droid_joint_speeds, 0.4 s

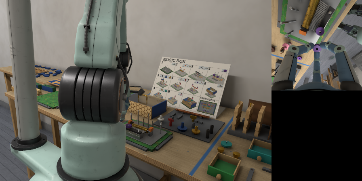R joints -35 24 127 -4 26 -140, 315 223 90, 0 1 -100, -100 3 0, 19, tips 0 -17 146, 16 9 146, -15 9 146. Torso joints 322. Base. Camera -289 -337 466, 75 59 -30, 62 -78 1

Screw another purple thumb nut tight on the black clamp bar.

[0.44, -0.16, 0.22, 0.01, -0.08, -0.81, 0.97, 0.000, 0.000, 0.000, -0.001, 0.003, 0.001, 0.000, 0.000, 0.000, 0.000, 0.000, 0.000, 0.000]
